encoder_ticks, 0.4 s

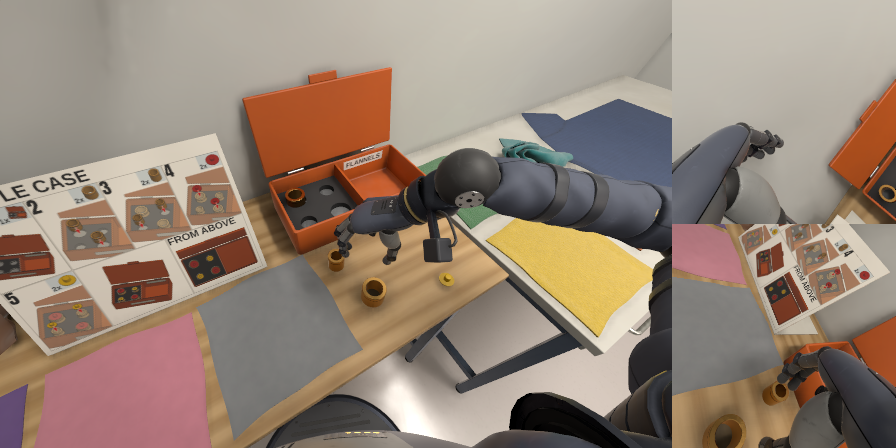R joints 73 58 -73 135 78 -62 12, 386 -104 977, 0 0 -100, 44 90 0, 61, tips 15 9 124, 24 84 126, 6 85 125, -10 40 66, -21 39 60. L joints 133 14 -85 47 90 -98 34, 599 114 1399, 0 0 -100, -100 0 0, 96, tips 15 12 123, 21 -106 124, 4 -106 125, -13 -107 122, -28 -104 102. Torso joints 678. Base. Head -8 50. Camera 126 -11 1385, 64 -9 -77, -14 -99 0
2881,2711,1220,3580,2939,1345,2188,61,15,9,124,24,84,126,6,85,125,-10,40,66,-21,39,60,3556,2204,1075,2587,3073,933,2434,96,15,12,123,21,-106,124,4,-106,125,-13,-107,122,-28,-104,102,678,0,0,2048,1958,2618

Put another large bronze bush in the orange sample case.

2822,2768,1199,3629,2890,1390,2172,60,15,9,124,24,84,125,6,84,125,-10,40,66,-21,39,60,3556,2204,1075,2587,3073,934,2434,96,15,12,123,21,-106,124,4,-106,125,-13,-107,122,-28,-104,102,678,0,0,2048,1958,2617
